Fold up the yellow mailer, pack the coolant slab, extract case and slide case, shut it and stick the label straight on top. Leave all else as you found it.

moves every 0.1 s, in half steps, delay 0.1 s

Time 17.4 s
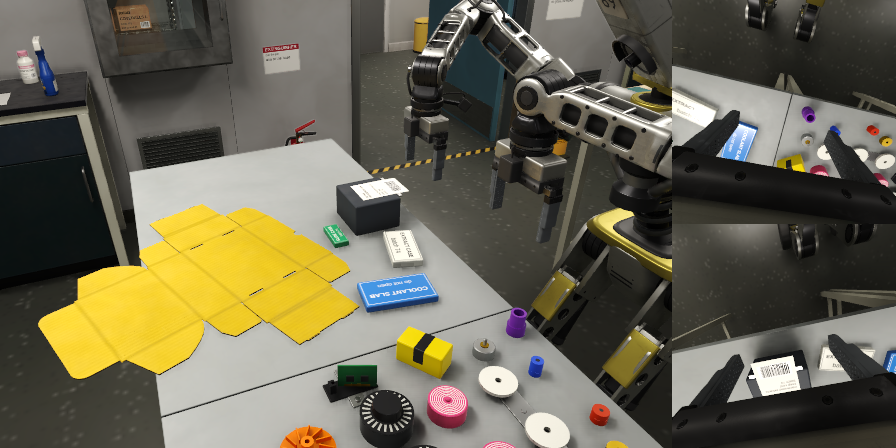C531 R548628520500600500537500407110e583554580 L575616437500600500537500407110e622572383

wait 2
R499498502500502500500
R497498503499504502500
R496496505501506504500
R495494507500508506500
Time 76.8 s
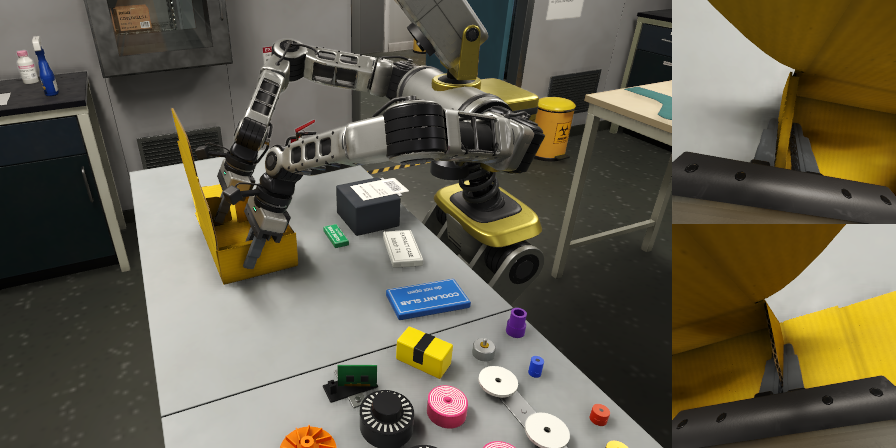C531 R430654512458589485466500594002e470582586 L455650460460590484464500593009e529572428

L502506494501502498511e503496499
L503506492495502496500
L501500492487502495506
L501500492479502492500
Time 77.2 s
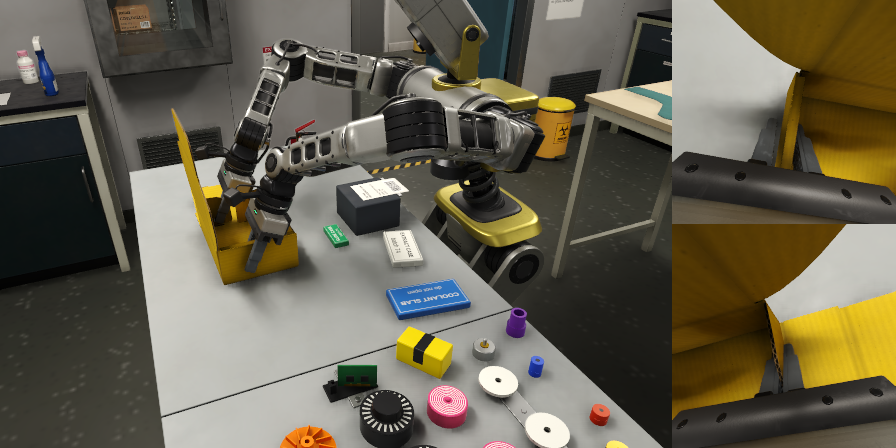C531 R430654511458589485466500594002e470582586 L455651459462590480465506594026e528570430

L501502492476500489500
L500506494478500490500
L501508492479500492500e481506523
L503516492487500495500e486518508
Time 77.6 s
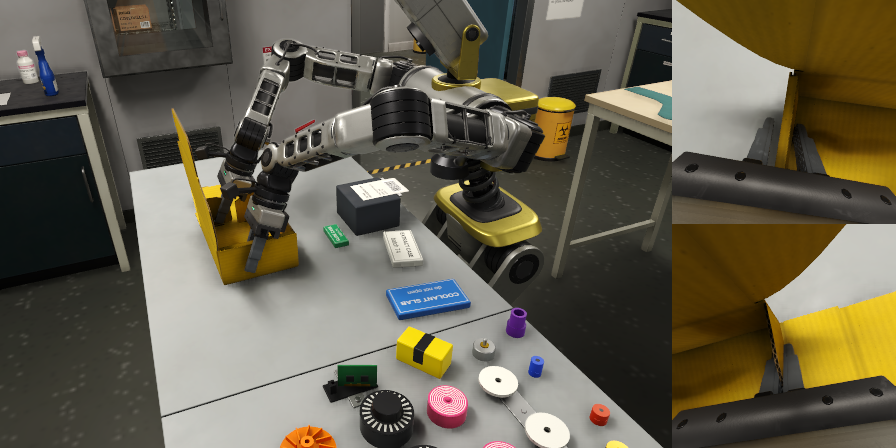C531 R430654511458589485466500594002e470582585 L455651458467588465467523591027e523570437

R497510501 L503522492e493524495
L501524492
L501522492
L499520491
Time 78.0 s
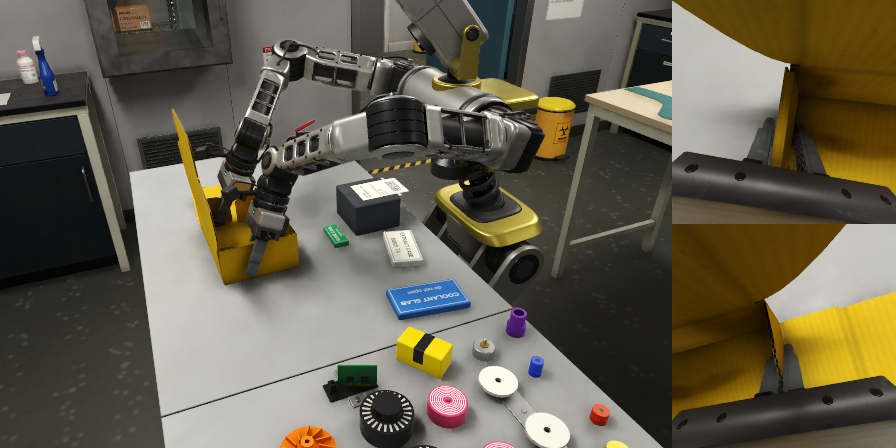C531 R430654511458589485466500594002e470582585 L456653458468588464467525591027e522573436

L499520491498498499500
hold
hold
R497510501499500504530
hold
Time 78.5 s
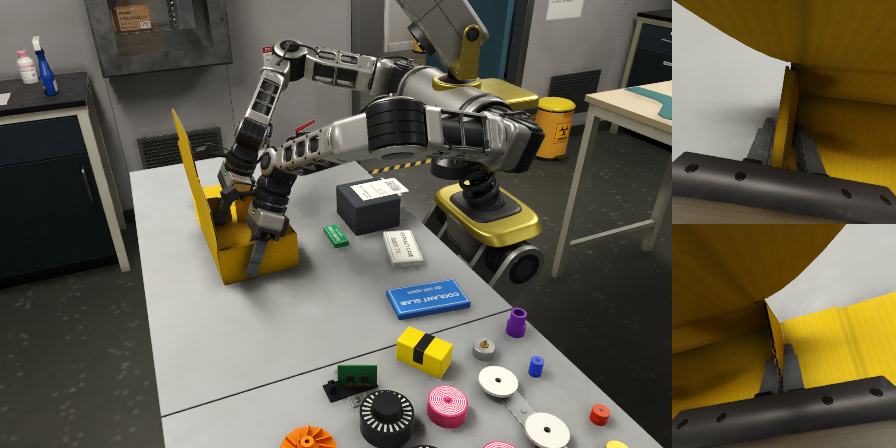C531 R430654511458589485466500594003e470582585 L456653458469588465467525591027e522573436

hold
hold
R499488502499500504500
R503448503
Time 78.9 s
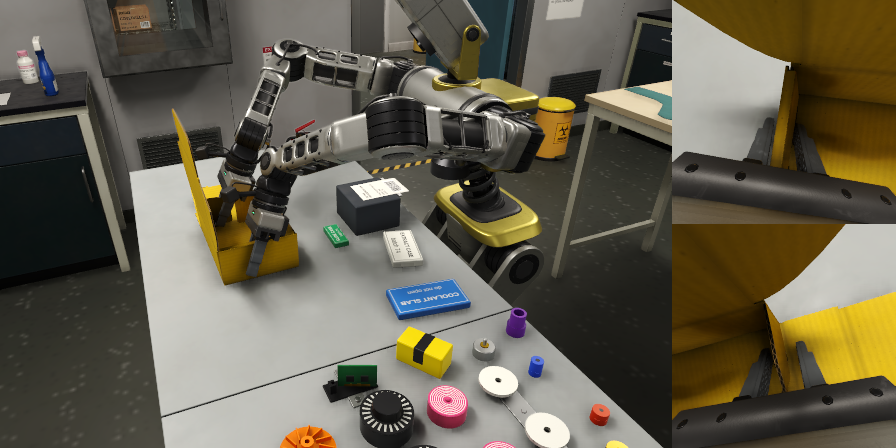C531 R430654511457589485466500594032e470581586 L456653458469588465467525591027e522573436

R505414504497500501500
R507410509499500497500
R506428517500500489468e513464522
R504448525499498478500
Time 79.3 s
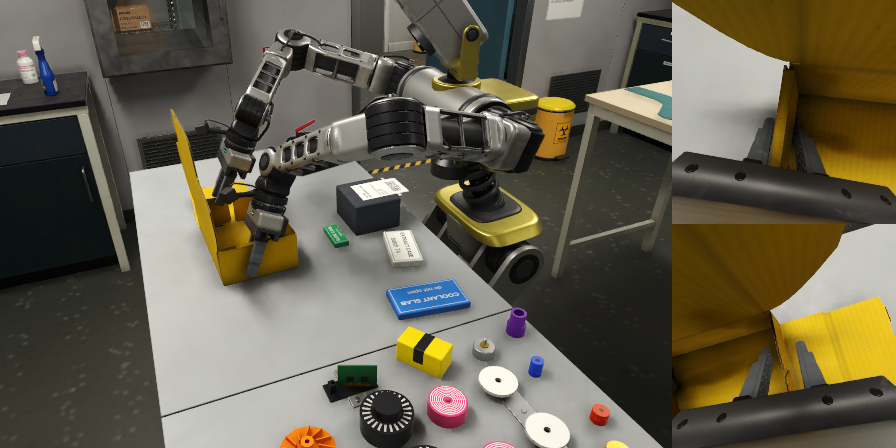C531 R432637513458590484466501594032e473573591 L456653458470588464467525591026e522573436

R500466534499498474500
R495482547497498473500
R488498557491498478500
R477516568487498484500
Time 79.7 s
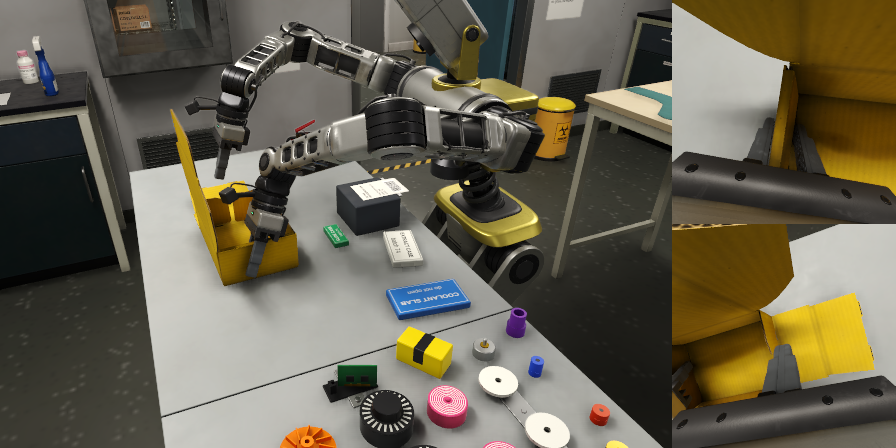C531 R431630522476595481465510593000e474575600 L456653458470588464467525591026e522573436

R472528577484500490500
R469534578484500492500
R467540578486500493500
R467546578491500497500
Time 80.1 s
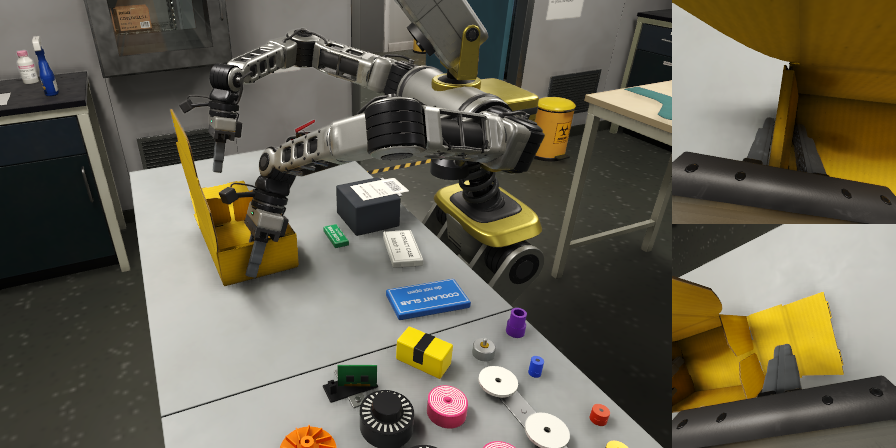C531 R426636540484594469466524591000e478583615 L456653458470588464467526591026e522573436

R471552574496500499500
R471556573498500499500
R478544556e510514519
R489520526
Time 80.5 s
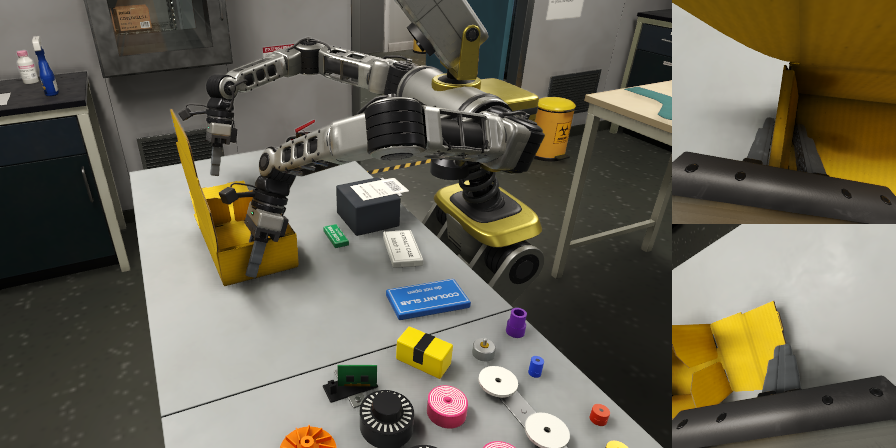C531 R420646555485593466466528590000e481589622 L456653458470588464467525591026e522573436

hold
R498500499
R498502499
R495514492500498500500
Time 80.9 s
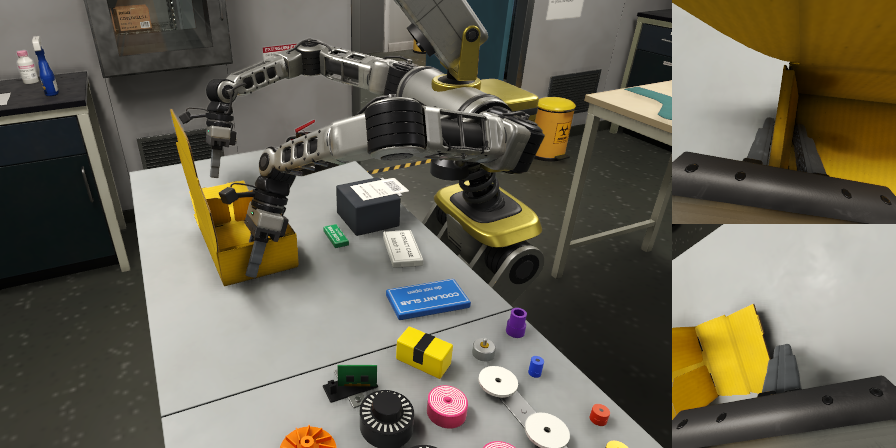C531 R419649558485593466466528590000e482589623 L456654458470588464467526591026e522573436

R489536479498492499500
R491540467491490495500
R502524458482494491500
R511508459474498489500
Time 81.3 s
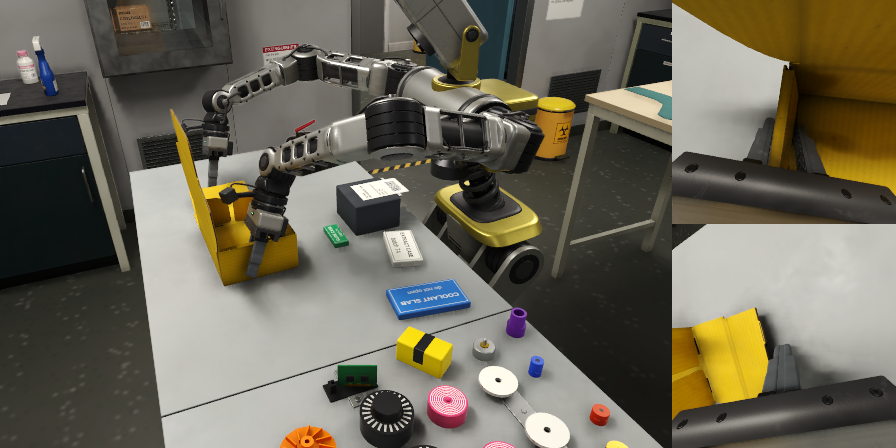C531 R418655552490590458463536586000e479593618 L456654458470588464467526591026e522573436

R512500468471500487500
R514498467467500486500
R516500463468498484500
R516502461473500488500
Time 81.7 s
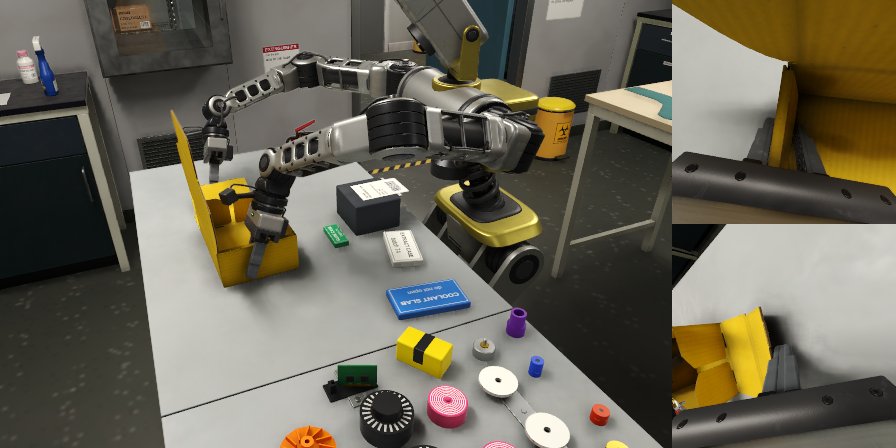C531 R420654546499579438468558575000e479598619 L456654457470588464467526591026e522573436

R523506449476500489500
R528498442482498491511
R514464462489500496500
R510448472494500498535
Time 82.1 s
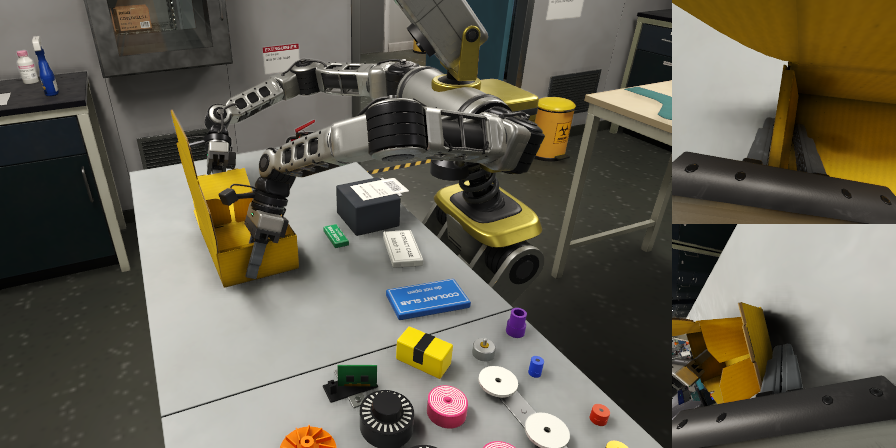C531 R424653536503570428471569566011e479601619 L456654457470588464467525591026e522573436

R512448468
R518460456501500498514
R522468451
R523472449500500500507e491478484 Le495506502
